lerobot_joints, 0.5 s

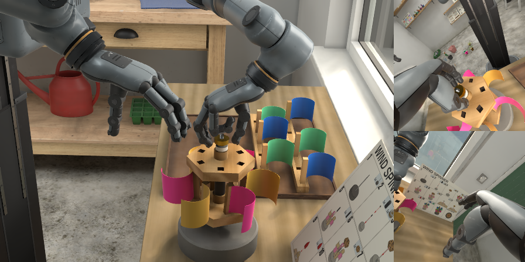R joints 53 123 -59 134 -108 30 -131, 466 -294 379, 22 1 -98, 97 6 22, 96, tips 17 -13 122, 29 106 123, 6 107 125, -18 107 121. L joints 69 19 -58 68 107 -96 -91, 512 -53 251, -4 -2 -100, 88 48 -4, 38, tips 16 -20 124, 26 -74 124, 6 -74 125, -13 -40 66. Torso joints 780. Base. Camera 827 -1047 812, -31 83 -47, 93 36 2
{"right_j1.pos": 52.8, "right_j2.pos": 123.4, "right_j3.pos": -58.6, "right_j4.pos": 134.3, "right_j5.pos": -108.1, "right_j6.pos": 29.7, "right_j7.pos": -131.1, "right_grip.pos": 100, "right_thumb_x.pos": 16.9, "right_thumb_y.pos": -12.8, "right_thumb_z.pos": 121.9, "right_index_x.pos": 29.1, "right_index_y.pos": 106.0, "right_index_z.pos": 123.5, "right_middle_x.pos": 5.6, "right_middle_y.pos": 107.0, "right_middle_z.pos": 124.6, "right_ring_x.pos": -18.0, "right_ring_y.pos": 106.8, "right_ring_z.pos": 121.1, "left_j1.pos": 69.1, "left_j2.pos": 19.0, "left_j3.pos": -58.0, "left_j4.pos": 67.7, "left_j5.pos": 106.7, "left_j6.pos": -96.4, "left_j7.pos": -91.4, "left_grip.pos": 39, "left_thumb_x.pos": 16.3, "left_thumb_y.pos": -19.7, "left_thumb_z.pos": 123.6, "left_index_x.pos": 26.0, "left_index_y.pos": -73.5, "left_index_z.pos": 124.4, "left_middle_x.pos": 5.6, "left_middle_y.pos": -74.4, "left_middle_z.pos": 124.5, "left_ring_x.pos": -13.1, "left_ring_y.pos": -40.2, "left_ring_z.pos": 65.7, "t1.pos": 780.3, "forward.pos": 0.0, "left.pos": 0.0, "turn_left.pos": 0.0}

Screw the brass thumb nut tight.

{"right_j1.pos": 52.8, "right_j2.pos": 123.6, "right_j3.pos": -58.6, "right_j4.pos": 134.3, "right_j5.pos": -107.9, "right_j6.pos": 29.6, "right_j7.pos": -131.2, "right_grip.pos": 100, "right_thumb_x.pos": 16.8, "right_thumb_y.pos": -12.7, "right_thumb_z.pos": 121.9, "right_index_x.pos": 29.1, "right_index_y.pos": 105.9, "right_index_z.pos": 123.5, "right_middle_x.pos": 5.6, "right_middle_y.pos": 107.0, "right_middle_z.pos": 124.6, "right_ring_x.pos": -18.0, "right_ring_y.pos": 106.8, "right_ring_z.pos": 121.1, "left_j1.pos": 60.4, "left_j2.pos": 32.7, "left_j3.pos": -57.3, "left_j4.pos": 90.7, "left_j5.pos": 98.9, "left_j6.pos": -72.3, "left_j7.pos": -54.9, "left_grip.pos": 39, "left_thumb_x.pos": 16.2, "left_thumb_y.pos": -20.3, "left_thumb_z.pos": 123.6, "left_index_x.pos": 25.6, "left_index_y.pos": -73.7, "left_index_z.pos": 124.3, "left_middle_x.pos": 5.6, "left_middle_y.pos": -74.2, "left_middle_z.pos": 124.6, "left_ring_x.pos": -13.2, "left_ring_y.pos": -40.4, "left_ring_z.pos": 65.8, "t1.pos": 779.7, "forward.pos": -0.1, "left.pos": 0.0, "turn_left.pos": 0.0}
